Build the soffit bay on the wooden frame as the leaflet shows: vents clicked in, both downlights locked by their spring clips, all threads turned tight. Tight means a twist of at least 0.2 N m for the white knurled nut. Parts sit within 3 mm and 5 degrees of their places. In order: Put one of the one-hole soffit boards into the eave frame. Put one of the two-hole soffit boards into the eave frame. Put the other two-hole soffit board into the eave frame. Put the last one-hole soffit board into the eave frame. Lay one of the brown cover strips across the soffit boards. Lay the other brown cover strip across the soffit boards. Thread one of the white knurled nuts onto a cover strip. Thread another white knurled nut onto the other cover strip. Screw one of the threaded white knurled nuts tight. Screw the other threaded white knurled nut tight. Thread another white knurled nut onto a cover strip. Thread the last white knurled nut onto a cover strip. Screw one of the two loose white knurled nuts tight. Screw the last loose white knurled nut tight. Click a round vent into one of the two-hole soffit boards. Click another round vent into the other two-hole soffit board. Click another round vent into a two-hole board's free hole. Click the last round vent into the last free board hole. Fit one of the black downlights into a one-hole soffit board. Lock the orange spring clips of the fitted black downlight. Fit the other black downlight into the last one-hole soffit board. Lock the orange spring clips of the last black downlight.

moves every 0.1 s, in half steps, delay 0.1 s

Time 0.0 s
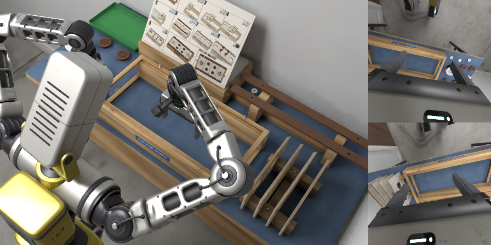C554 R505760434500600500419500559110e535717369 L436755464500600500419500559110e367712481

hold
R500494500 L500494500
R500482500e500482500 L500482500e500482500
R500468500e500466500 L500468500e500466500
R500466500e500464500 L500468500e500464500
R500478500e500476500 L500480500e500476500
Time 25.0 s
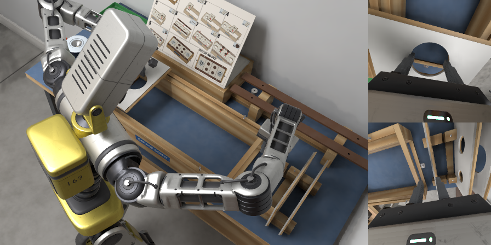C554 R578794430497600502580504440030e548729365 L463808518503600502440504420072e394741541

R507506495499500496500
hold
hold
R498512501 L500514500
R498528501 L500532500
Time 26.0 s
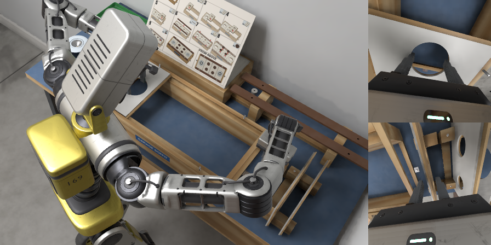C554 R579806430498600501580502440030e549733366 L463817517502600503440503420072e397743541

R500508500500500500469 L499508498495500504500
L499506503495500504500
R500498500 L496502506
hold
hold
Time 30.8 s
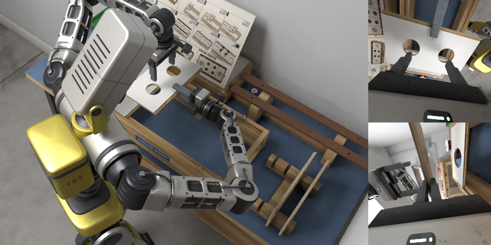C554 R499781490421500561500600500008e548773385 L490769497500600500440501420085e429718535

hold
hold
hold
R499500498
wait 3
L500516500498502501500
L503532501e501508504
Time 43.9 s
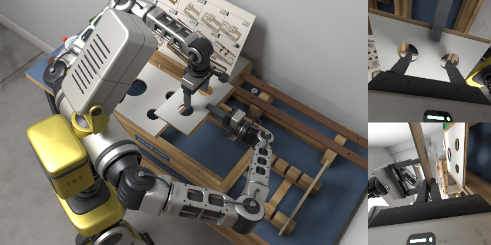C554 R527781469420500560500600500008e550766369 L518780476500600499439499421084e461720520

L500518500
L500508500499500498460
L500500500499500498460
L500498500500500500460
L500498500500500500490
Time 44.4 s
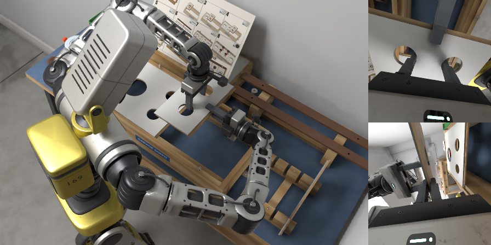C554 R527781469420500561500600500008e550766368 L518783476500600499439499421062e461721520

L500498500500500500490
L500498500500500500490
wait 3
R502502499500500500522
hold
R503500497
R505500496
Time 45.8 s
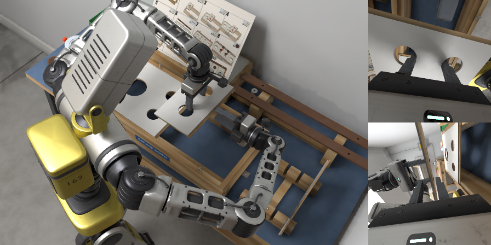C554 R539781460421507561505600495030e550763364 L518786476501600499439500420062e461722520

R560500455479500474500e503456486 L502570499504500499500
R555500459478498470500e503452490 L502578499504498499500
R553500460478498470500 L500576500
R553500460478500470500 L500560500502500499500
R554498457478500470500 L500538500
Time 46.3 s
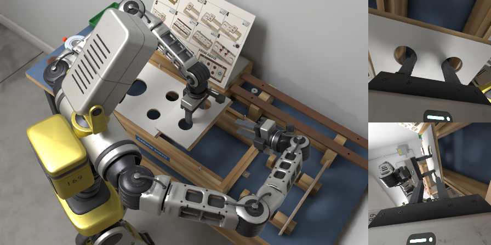C554 R554781449427539556531592476030e550752361 L519805476501600502440503420062e465730520

R556498457478500470500 L500520500502500499500
R556500457478500470500
R554500457476498471500
R554498457476498471500
R557500458478500470500
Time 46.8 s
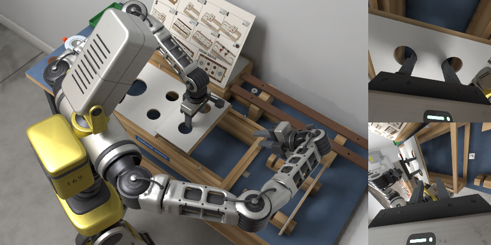C554 R569780437442568544554573458030e550744362 L519808476502600503440504420062e466731520

R559502458478500470500
R560504455478498470500e497470510
R560506455478498470500
R561510453478500470500
R561514453478500470500
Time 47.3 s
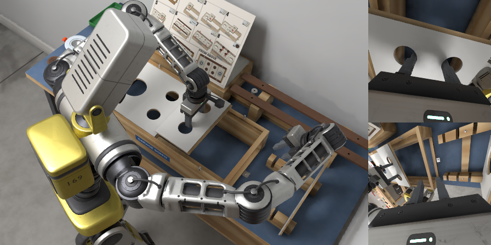C554 R586782425464589527571545446030e550738364 L519808476502600503440504420062e466731520

R563522452478500470500
R565528451478500470500
R568538450478500470500
R568544450478500472500
R556540457482500477500
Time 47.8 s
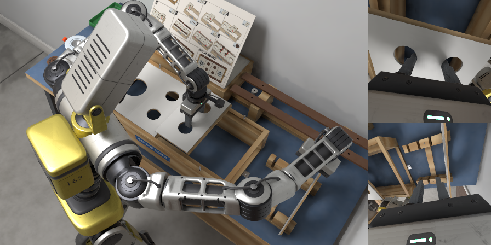C554 R604790411489599507579513440030e550737366 L519808476502600503440504420062e466731520

R541530469486498482500
R521516483
R507506495499500496500
hold
hold
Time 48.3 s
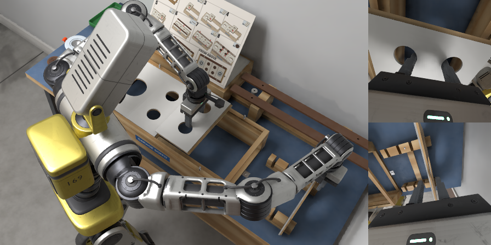C554 R609795407498600501580503440030e550738366 L519808476502600503440504420062e466731520

R500512500 L500516500499500498500
R498528501 L502532499
R498542501 L501540497
R500546500 L499536498499500498500
R500540500 L496522495
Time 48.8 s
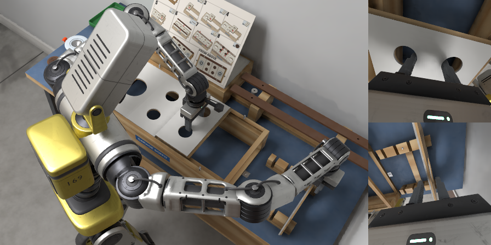C554 R609802407498600501580503440030e551742366 L519815476503600503440504420062e467735520

R498530501 L495510493
R498518501 L496506495497500503500
R500508500499500498469 L497510499493500505500
L496508501
R499496498 L496502506
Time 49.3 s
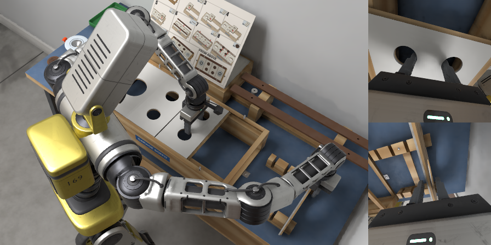C554 R609807407499600501580502440008e551743366 L518818475501600499440500420062e467737520

hold
hold
R500498500
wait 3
R500478500 L500500500500500500516
R502454499e499476503 L500498500
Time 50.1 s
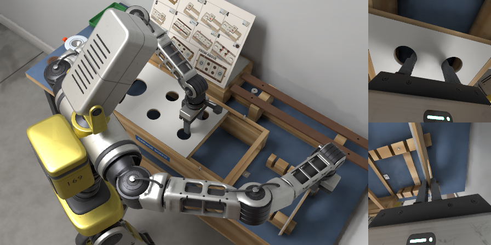C554 R609805407498600501580502440009e551743365 L518818476501600499440500420066e467737521

R502426499e497464503
R498408501501500502500e497460508 L500494500
R488404509505500507500 L500476500
R476416520510500513500 L501452497500500500497
R463444527515500522500 L512428491
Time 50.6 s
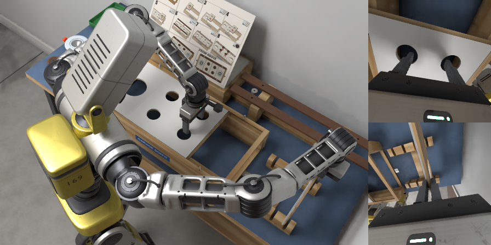C554 R607783409493600505580508440009e550734367 L518813476501600499440500420075e466734521

R456472535521500526500 L523410482500500500494
R452494536522500528500 L540408469
R450502537522500530500 L551412461501500502495
R451504539522500530500 L557416458
R450504537522500530500 L557416458500500500494
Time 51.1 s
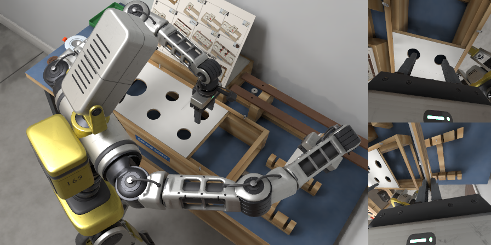C554 R594780419468592524573540445009e550737368 L529789468500600500440500420064e471725511

R450502537522500528500 L554418457
R452502536522500528500 L550420459
R452502536522500530500 L543436466
R452502536522500530500 L532456477502500499500
R453500538522500528500 L515476490
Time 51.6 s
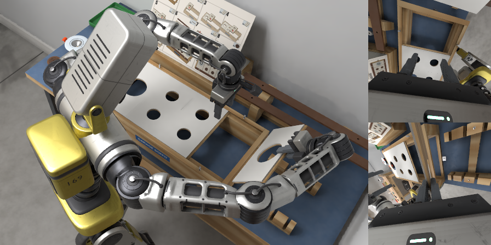C554 R580781429445573541558569456009e551744365 L541770458500600500440500420058e479721494

R452500536522500528500 L504492499500500500497
R452500536522500530500
R454500535522500530500 L500502500
R456500535522500530500e499526496
R453500533522500528500
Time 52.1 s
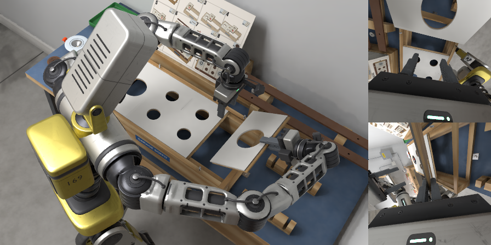C554 R568781438429545554536589473009e551751363 L542769458500600500440500420055e479720493

R453500533520500529500
R456500535522500530500
R457498534522500530500
R459498531522500528500
R463498527518500525500
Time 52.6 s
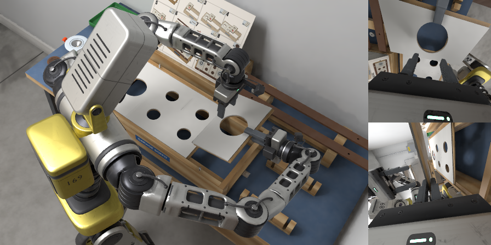C554 R556781448421514560511599492009e550761363 L542769458500600500440500420055e479720493

R470498522514500520500
R480498514510500513500
R490500506
R496500501503500503500
hold
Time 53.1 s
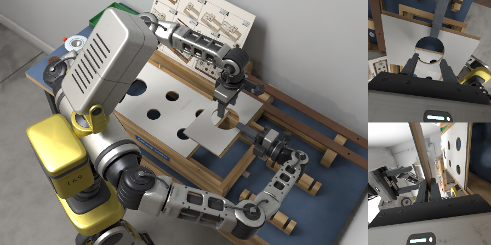C554 R551781451420500560500600500009e549765364 L542769458500600500440500420055e479720493

hold
hold
L502516499
L502532499
L502546499499502498500
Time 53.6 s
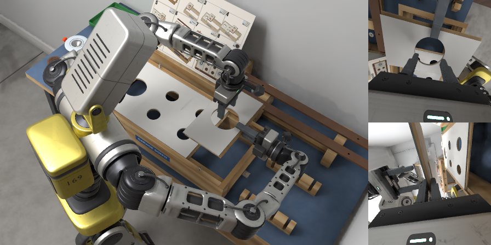C554 R551781451420500560500600500009e549765364 L542773458500600500440500420055e479722494

L502550499
L502544499
L502532499e501508502
L500520500
L500508500500500500521
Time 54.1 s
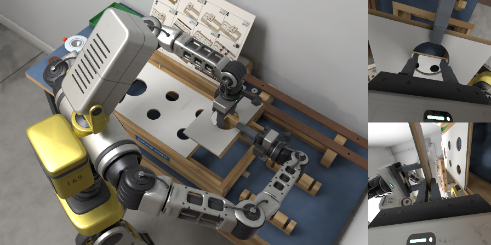C554 R551781451420500560500600500009e549765364 L542783458501600500439500421055e480725495

hold
L500498500
hold
hold
hold
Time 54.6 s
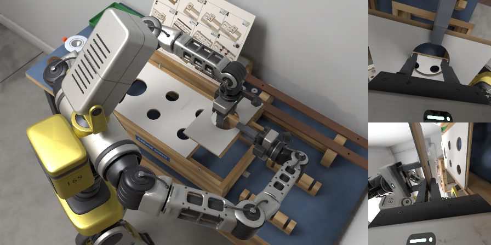C554 R551781451420500561500600500009e549765364 L542783458501600499439500421073e480725495

hold
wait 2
R500500500500498500521
R502500499
R502500499500500500500
R505500496
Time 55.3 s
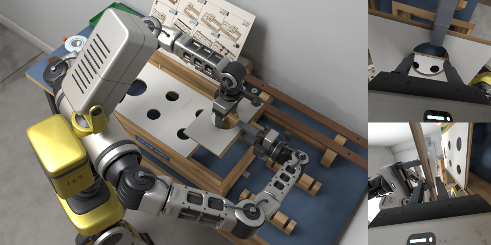C554 R551781451420500560500600500030e549765364 L542783458501600500439500420073e480726495

R519500484
R533500468 L500500500
R531500441e498490477 L502514499
R520500415e492486452 L503530497502500499500
R513500401500500494500 L506552493504500500500
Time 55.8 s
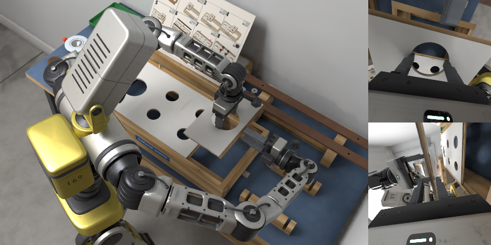C554 R557781439420500561500600500030e548763359 L543786458501600500439500420073e481727495

R507504403500496485500 L510570492505500502500
R511508423501494474500 L512578493505500502500
R516510449500492468500 L510576494504500500500
R519510467499490464500 L507560497
R518510476500490461500 L506540498502500499500
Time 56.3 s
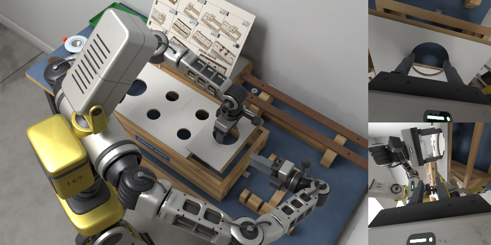C554 R561783420420520556524597501030e546759350 L545805456499600504439503420072e485737491

R519510477500490461500 L504518499502500499500
R522510479500492461500 L501506497
R524508478500492461500
R522508479501490463500
R522510480499490464500
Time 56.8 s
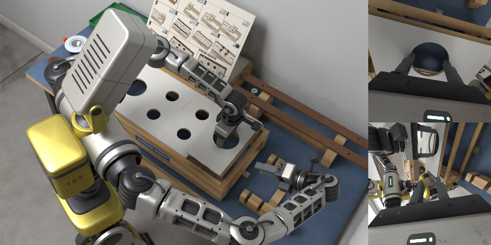C554 R567785414427547550556582504030e546755348 L546808456500600505439504421072e485739490

R522510480499492464500
R522508480500494466500
R519506482501494470500
R511504489501496480500
R505502496500498494500
